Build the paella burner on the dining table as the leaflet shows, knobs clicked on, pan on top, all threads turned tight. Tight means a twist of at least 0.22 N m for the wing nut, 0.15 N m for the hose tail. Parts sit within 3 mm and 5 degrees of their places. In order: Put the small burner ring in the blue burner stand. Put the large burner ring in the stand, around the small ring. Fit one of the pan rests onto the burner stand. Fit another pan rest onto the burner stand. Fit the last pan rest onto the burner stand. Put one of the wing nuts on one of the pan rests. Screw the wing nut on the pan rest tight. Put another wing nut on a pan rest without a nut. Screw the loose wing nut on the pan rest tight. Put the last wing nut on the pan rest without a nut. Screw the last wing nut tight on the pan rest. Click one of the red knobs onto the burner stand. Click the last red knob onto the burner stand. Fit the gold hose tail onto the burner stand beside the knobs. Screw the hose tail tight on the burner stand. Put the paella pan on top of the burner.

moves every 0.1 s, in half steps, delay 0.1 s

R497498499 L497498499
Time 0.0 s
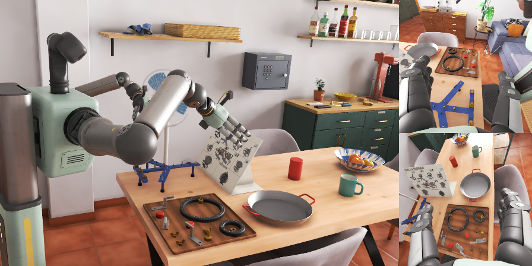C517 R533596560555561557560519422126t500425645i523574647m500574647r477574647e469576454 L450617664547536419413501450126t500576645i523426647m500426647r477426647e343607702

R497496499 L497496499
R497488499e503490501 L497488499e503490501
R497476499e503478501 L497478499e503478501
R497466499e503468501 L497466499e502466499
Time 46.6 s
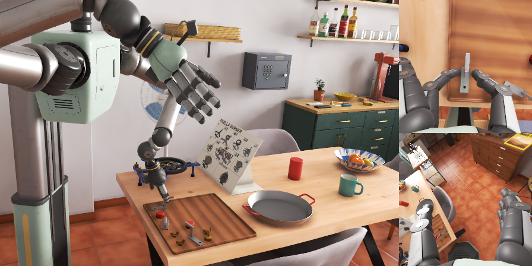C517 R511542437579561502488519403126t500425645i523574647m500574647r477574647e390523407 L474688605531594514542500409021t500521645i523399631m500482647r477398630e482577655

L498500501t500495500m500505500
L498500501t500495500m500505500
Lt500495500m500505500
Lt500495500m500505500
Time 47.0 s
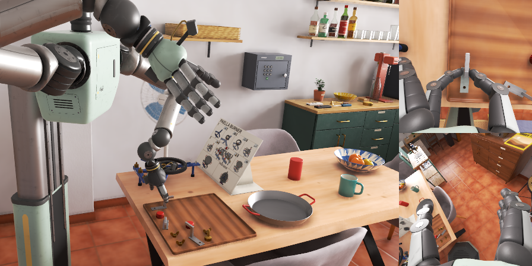C517 R511542437579561502488519403126t500425645i523574647m500574647r477574647e390523407 L474688605531594514542500409009t500515645i523400632m500488647r477398630e482577655

Lt500499500m500505500
Lt500495498i500498498m500508496r500500499
Lt500486493i500501500m500522488r500503502
Lt500477487i500503503m500533478r500505504
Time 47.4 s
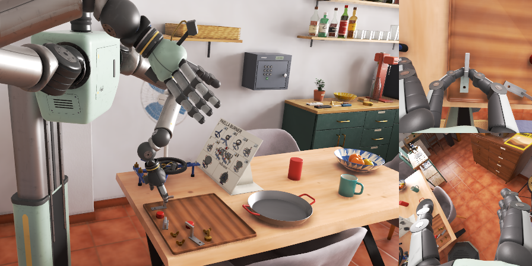C517 R511542437579561502488519403126t500425645i523574647m500574647r477574647e390523407 L474688605531594514542500409004t500513645i523400632m500491647r477399631e482577655

Lt500475486i500505504m500534477r500506505
Li500505504m500535477r500505503
Li500505504r500503502
L498496501501500502500i500505503r500503502
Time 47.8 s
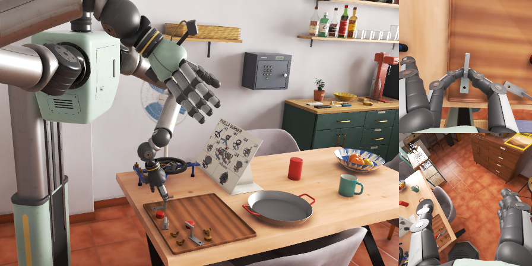C517 R511542437579561502488519403126t500425645i523574647m500574647r477574647e390523407 L474689605531594514542500409001t500511644i523406637m500492646r477409638e482577655

L498478501506498504500r500506504
L496456501508496505500i500503502m500535476e514510469
L498444507508488503500i500505503r500503502e530496465
L502440516503476503500e533472475
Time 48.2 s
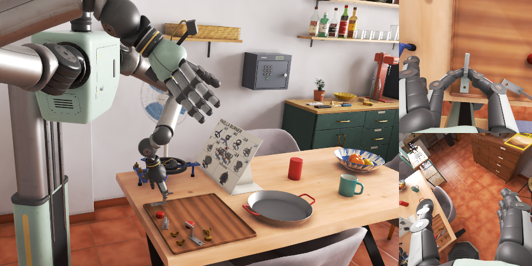C517 R511542438579561502488519403126t500425645i523574647m500574647r477574647e390522407 L474682605528594518544504410001t500511644i523411640m500492646r477414642e483579653

L498446529500468504500e531450492
L497454542497464503500i500503501e526432505
L494464552499464503500e517432521
L492470557499466503500i500503501e492446541
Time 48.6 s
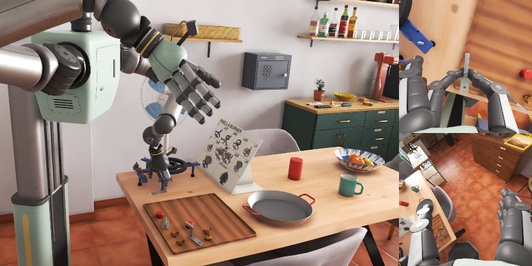C517 R511542437579561502488519403126t500425645i523574647m500574647r477574647e390522407 L474671612521595523564505423001t500511644i523417643m500492646r477414642e489569651

L492474559499466503500i500504502e473458558
L493478560499464503500
L494484562501466502500
L493488560503466501500
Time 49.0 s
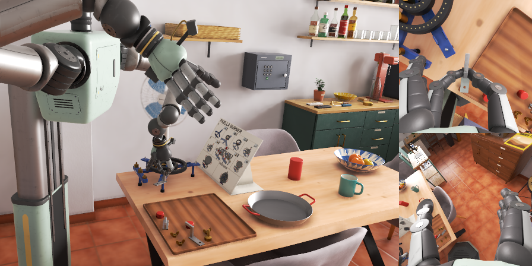C517 R511542437579561502488519403126t500425645i523574647m500574647r477574647e390522407 L472666625512596527582506443001t500511644i523421645m500492646r477414642e484559663

L492490563503464501500e446484555
L494492562502466499500
L493494565504466499500
L494496562504466499500
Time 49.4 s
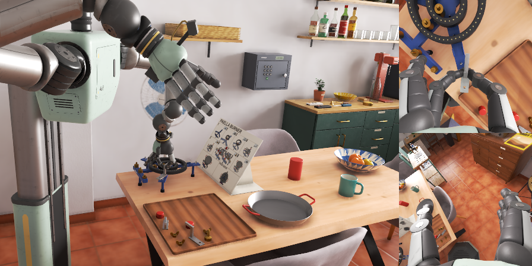C517 R511542437579561502488519403126t500425645i523574647m500574647r477574647e390522407 L471665638504595531594507466001t500511644i523421645m500492646r477414642e472555675

L493502560504466500500
L494508556506470500500
L495508538504478499500
L498502516
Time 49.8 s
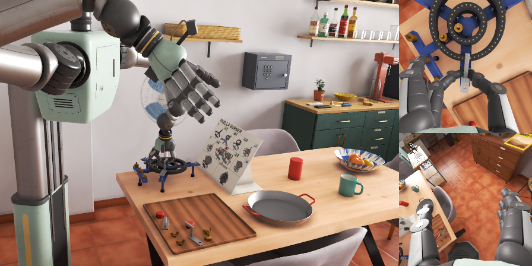C517 R511542438579561502488519403126t500425645i523574647m500574647r477574647e390522407 L469666651496594534599507491001t500511644i523421645m500492646r477414642e462552683

hold
L497498499
hold
hold
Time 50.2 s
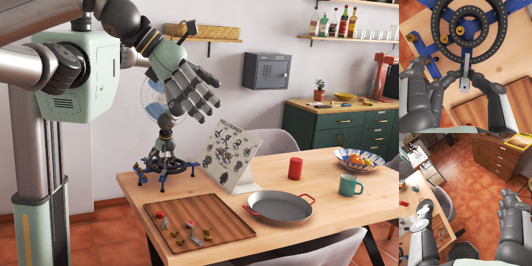C517 R511542438579561502488519403126t500425645i523574647m500574647r477574647e390522407 L469666652496594534599507491001t500511644i523421645m500492646r477414642e461552683

hold
L496502501500498500500
L492506501500496500500
L494508500500496500500
L496510500
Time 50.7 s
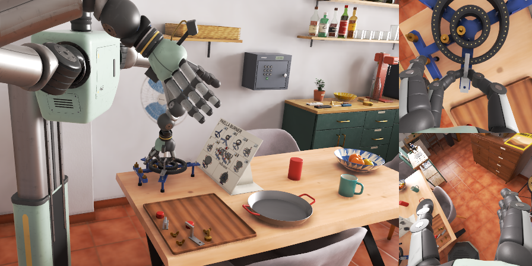C517 R511542438579561502488519403126t500425645i523574647m500574647r477574647e390522407 L468667652495594535600507493001t500511644i523421645m500492646r477414642e462553683

L498508501
L498508501
L498508501
L498508501
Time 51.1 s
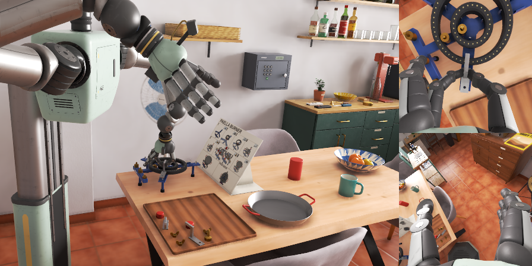C517 R511542438579561502488519403126t500425645i523574647m500574647r477574647e390522407 L468669652495594535600507494001t500511644i523421645m500492646r477414642e462554682

L498508501
L498508501
L498508501
L498508501
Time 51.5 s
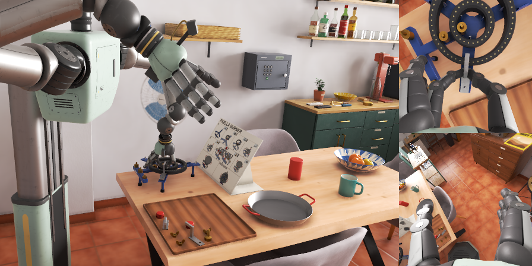C517 R511542438579561502488519403126t500425645i523574647m500574647r477574647e390522407 L468671652495594535600507494001t500511644i523421645m500492646r477414642e463555682

L498508501
L497508499e494512502
L498498501e502498499
Le504494499
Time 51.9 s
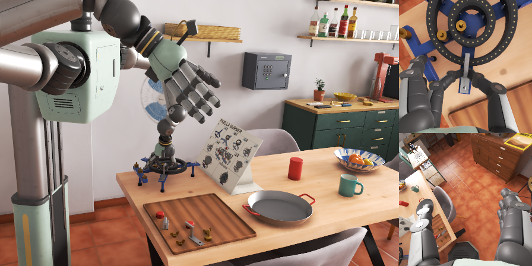C517 R511542437579561502488519403126t500425645i523574647m500574647r477574647e390522407 L469673652495594535600507494001t500511644i523421645m500492646r477414642e463556682

hold
hold
hold
hold
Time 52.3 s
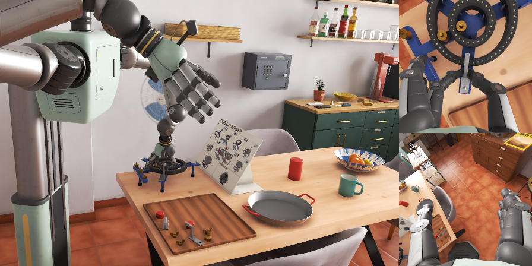C517 R511542438579561502488519403126t500425645i523574647m500574647r477574647e390522407 L469672652495594535600507494001t500511644i523421645m500492646r477414642e463555682

L497498499t500478488i500501500m500534477
Lt500489495m500518491
Lt500501500i500499500m500501500
Li500499500m500499500
hold
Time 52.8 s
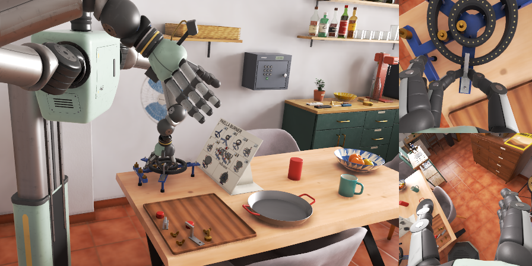C517 R511542438579561502488519403126t500425645i523574647m500574647r477574647e390522407 L468672652495594535600507494004t500512644i523421645m500491647r477414642e463555682

Lt500500499m500500499
L498494501m500501499
L500476496498504501500t500503500m500498500
L502458489496508501500t500508501i500490495m500491500r500493495
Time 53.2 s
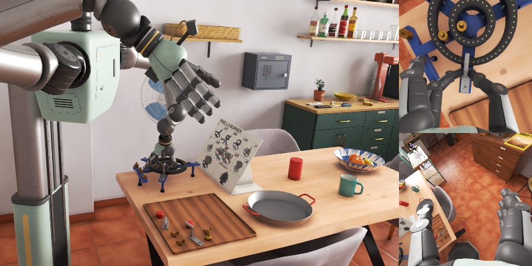C517 R511542438579561502488519403126t500425645i523574647m500574647r477574647e390522407 L468671652495594534599507493006t500513644i523421645m500489646r477414642e463555682

L508464471493518503500t500511501i500486492m500490500r500491494
L514482454491530505500t500507500i500487492m500493500r500491493
L518494446491536505500t500503500i500490493r500492493
L520496445490536506500i500491493r500496497
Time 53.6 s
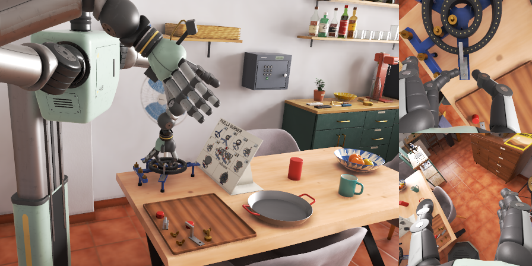C517 R511542438579561502488519403126t500425645i523574647m500574647r477574647e390522407 L472665642499596529596510472024t500522645i523406637m500480646r477406636e465553681

L518496446490534506500i500492493
L518498446491534505500i500494495r500495496e536500478
L516498447491536504500e535498474
L517498449491536504500i500498498r500496496
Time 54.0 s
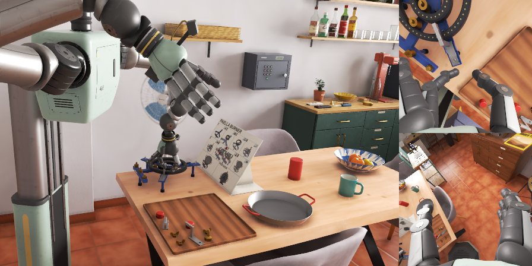C517 R511542438579561502488519403126t500425645i523574647m500574647r477574647e390522407 L476665632501597523586511451024t500522645i523398630m500480646r477402633e470554677

L518498446493534503500r500496497
L518500446492534501500r500496497
L518500446492536501500
L519500448492536501500r500499499
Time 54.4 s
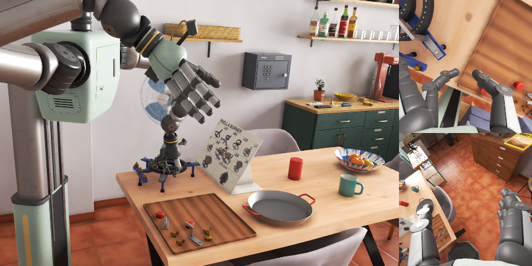C517 R511542437579561502488519403126t500425645i523574647m500574647r477574647e390522407 L480665620504599516570509429024t500522645i523398629m500480646r477398630e477554671

L518500446492536501500r500499499
L516500447491536499500
L518500446493536498500
L519500448493536498500
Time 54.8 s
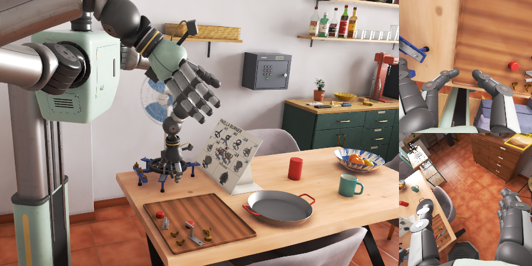C517 R511542437579561502488519403126t500425645i523574647m500574647r477574647e390522407 L484665607507599509547504412024t500522645i523398629m500480646r477399630e482556666

L518500446492536497500
L518502446494536496500e527500468
L517502449494536496500
L517502449494536496500
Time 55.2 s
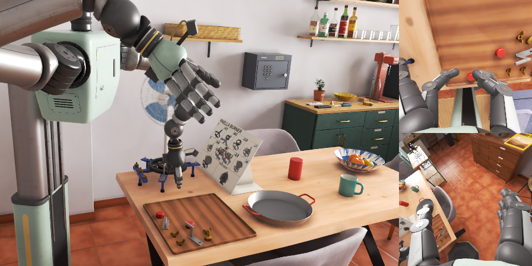C517 R511542437579561502488519403126t500425645i523574647m500574647r477574647e390522407 L489666595510599502522500402024t500522645i523398629m500480646r477399630e488557659

L518502446493536494500
L518504446495536493500
L517504449495536493500
L517504449495536493500
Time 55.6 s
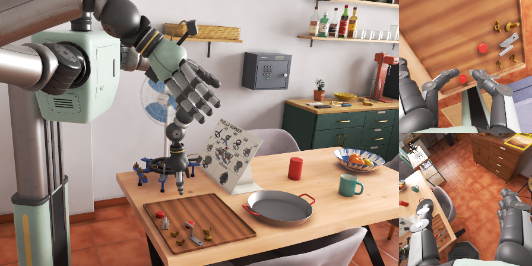C517 R511542437579561502488519403126t500425645i523574647m500574647r477574647e390522407 L493667583514599495494495400024t500522645i523398629m500480646r477399630e492558653

L517506449495536493500
L519506448495536491500
L517506449496534491500
L517508449496534491500
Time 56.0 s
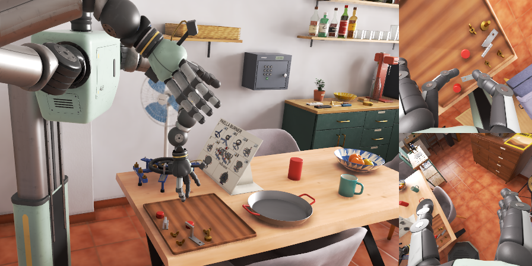C517 R511542437579561502488519403126t500425645i523574647m500574647r477574647e390522407 L497668571517598487467493406024t500522645i523398629m500480646r477399630e495559646

L517510449496536491500
L518512451496534489500e512504465
L518516451498534488500
L516518453498534488500
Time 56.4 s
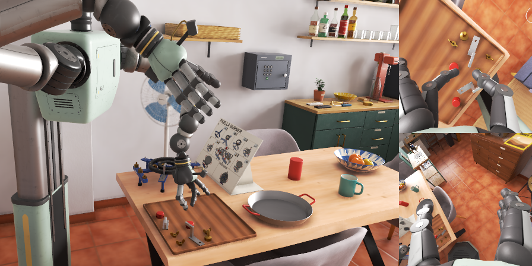C517 R511542437579561502488519403126t500425645i523574647m500574647r477574647e390522407 L502671559520596480443495418024t500522645i523398629m500480646r477399630e498561638

L512528459498534488500
L509532469498530488500
L505520485499518492500
hold
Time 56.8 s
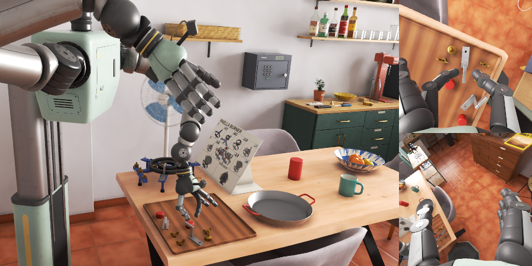C517 R511542437579561502488519403126t500425645i523574647m500574647r477574647e390522407 L505677551522594474425500434024t500522645i523398629m500480646r477399630e500564631

hold
hold
L499518503498498501500
L500536504498496501500
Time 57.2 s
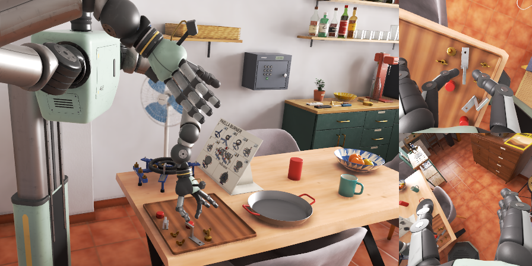C517 R511542437579561502488519403126t500425645i523574647m500574647r477574647e390522407 L505678551522594474424500435024t500522645i523398629m500480646r477399630e500564631

L500538504
L499532503
L498526501
L498518501t500499500m500501500
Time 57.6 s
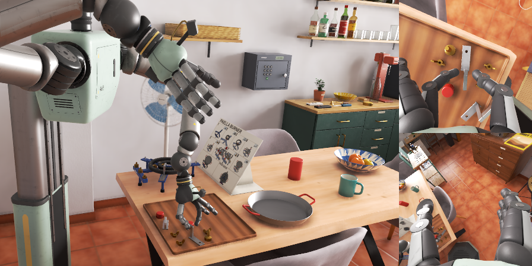C517 R511542437579561502488519403126t500425645i523574647m500574647r477574647e390522407 L505686551522594474425499434024t500522645i523398629m500480646r477399630e498569630

L498510501t500496500m500504500
L499504503
L499502503t500496500m500504500
Lt500496500m500504500
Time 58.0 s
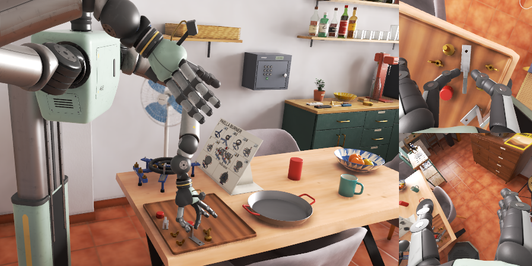C517 R511542437579561502488519403126t500425645i523574647m500574647r477574647e390522407 L505689551523594474425499434018t500519645i523398629m500483646r477399630e498571629

Lt500496500m500504500
Lt500496500m500504500
Lt500496500m500505500
Lt500496500m500505500
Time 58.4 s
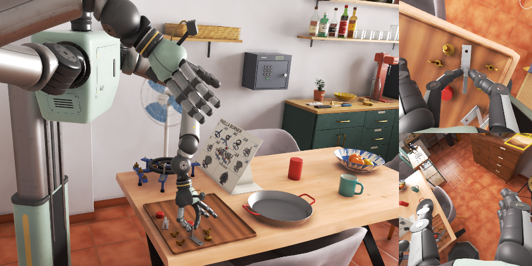C517 R511542437579561502488519403126t500425645i523574647m500574647r477574647e390522407 L505689551523594474425499434009t500515645i523398629m500488646r477399630e498571629

Lt500496500m500505500
Lt500501500m500501500
Lt500491496i500503503m500514493r500501500
Lt500482491i500505504m500528484r500503503
Lt500476486i500506505m500535476r500506505
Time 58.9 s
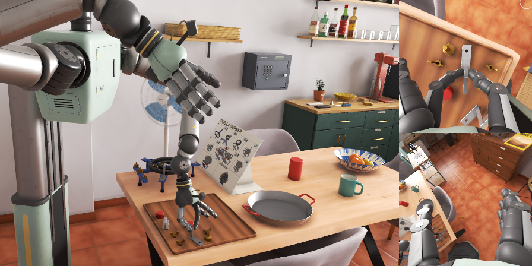C517 R511542437579561502488519403126t500425645i523574647m500574647r477574647e390522407 L505689551523594474425499434003t500513644i523399630m500492646r477401632e498571629

Lt500477487i500506505m500534477r500506505
L498492501501500497500t500477487i500506505m500534477r500506505
L497466503504498494500t500477488i500507505r500505504
L496438512508494493500i500507505r500504503
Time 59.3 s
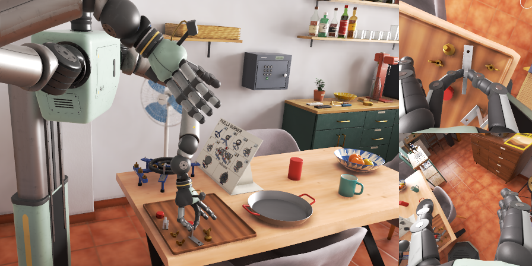C517 R511542437579561502488519403126t500425645i523574647m500574647r477574647e390522407 L505688551524594475425501433001t500511643i523406636m500492646r477407638e498570629

L496432545507484497500i500507504
L493440578505476502500i500507504r500502501
L492456597501472504500i500506504
L493468605500472504500i500506503
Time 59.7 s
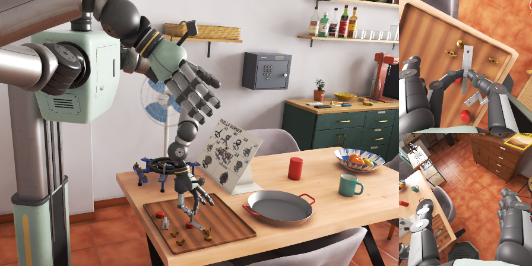C517 R511542437579561502488519403126t500425645i523574647m500574647r477574647e390522407 L504675560527594482433505426001t500511644i523414641m500492646r477411640e498563636

L492478608501472504500r500503502
L492480608501472504500
L491484606501472504500i500503501r500504502
L491486606501472504500r500501500
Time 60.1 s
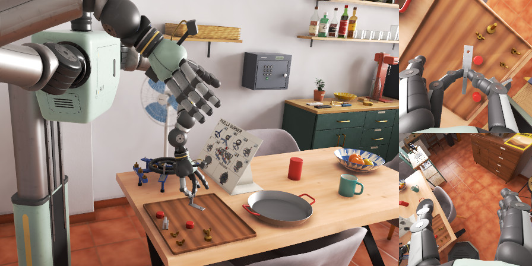C517 R511542438579561502488519403126t500425645i523574647m500574647r477574647e390522407 L503670583528595488450504413001t500511644i523420644m500492646r477413641e490557655

L490488609501472502500
L493490610501472502500r500503501e420490577
L493492610503470501500
L491492611502470499500r500505502
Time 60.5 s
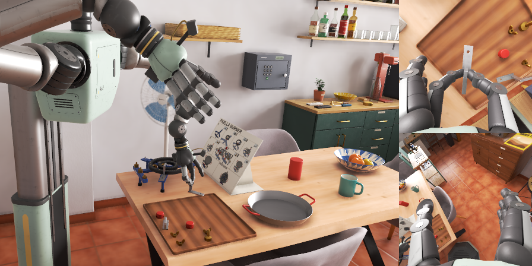C517 R511542437579561502488519403126t500425645i523574647m500574647r477574647e390522407 L502667607528596495470503405001t500511644i523422645m500492646r477416642e475553673

L493492610502472499500r500505502
L492494608502472499500
L492496608502472499500
L492496608502472499500
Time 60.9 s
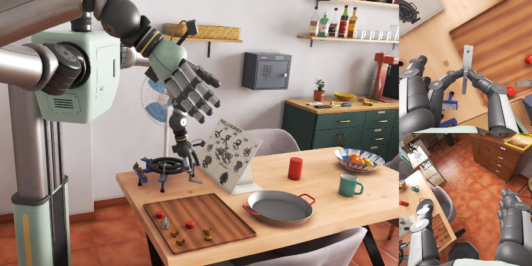C517 R511542438579561502488519403126t500425645i523574647m500574647r477574647e390522407 L500666633528596503494505400001t500511644i523422645m500492646r477422645e452549688

L490496609501470497500
L492498608501470497500
L490500609503472497500
L490500609502472495500
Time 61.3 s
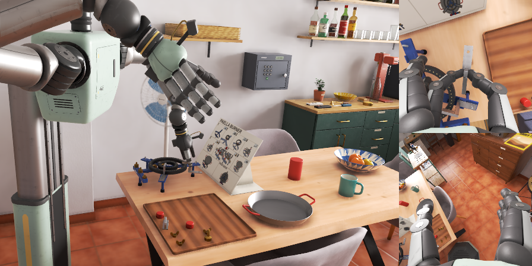C517 R511542438579561502488519403126t500425645i523574647m500574647r477574647e390522407 L499666654528596509514505401001t500511644i523422645m500492646r477422645e440547692

L492500604502472495500
L494502601500474496500
L492504586500478496500
L492506569500482496500
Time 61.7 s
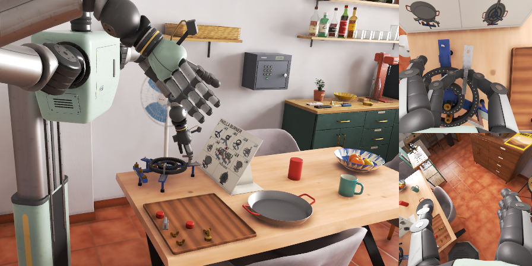C517 R511542438579561502488519403126t500425645i523574647m500574647r477574647e390523407 L497666678528595516534506406001t500511644i523422645m500492646r477422645e429545694

L497502537501488497500
L497500510502496499500
hold
hold
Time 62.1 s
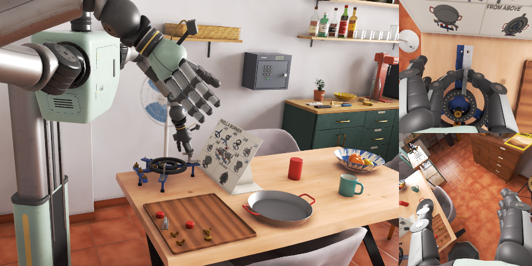C517 R511542438579561502488519403126t500425645i523574647m500574647r477574647e391523407 L497667687528594519542506410001t500511644i523422645m500492646r477422645e427545694

hold
hold
L499498498
hold
L499496498
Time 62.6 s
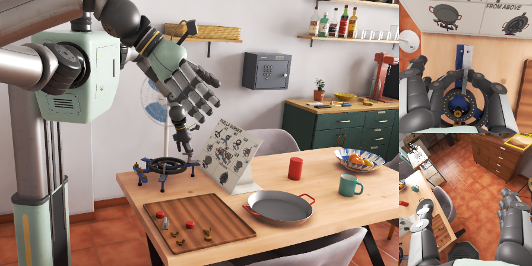C517 R511542438579561502488519403126t500425645i523574647m500574647r477574647e391523407 L497667687528594519542506410001t500511644i523422645m500492646r477422645e428545694

hold
hold
L497498499
L496498501
L495498504
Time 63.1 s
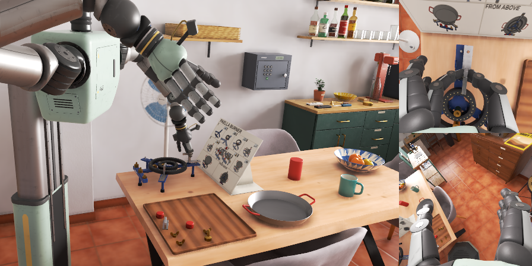C517 R511542438579561502488519403126t500425645i523574647m500574647r477574647e391523407 L497667687528594519542506410001t500511644i523422645m500492646r477422645e427545694

L494498507502498499500
L493498509
L493498509502498499500
L495498508501498497500
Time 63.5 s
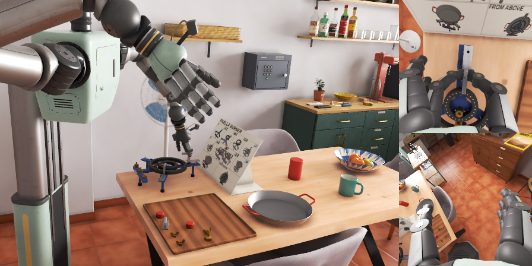C517 R511542438579561502488519403126t500425645i523574647m500574647r477574647e391523407 L496667689528594520543507410001t500511644i523422645m500492646r477422645e427544695

L494498507501498497500
L492498507502498499500
L494500507
L497506503
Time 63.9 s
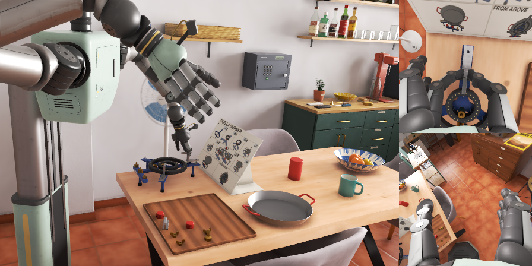C517 R511542438579561502488519403126t500425645i523574647m500574647r477574647e391523407 L495667690529593522545507411001t500511644i523422645m500492646r477422645e426544695

L497508499
L497508499
L497510499
L499510498
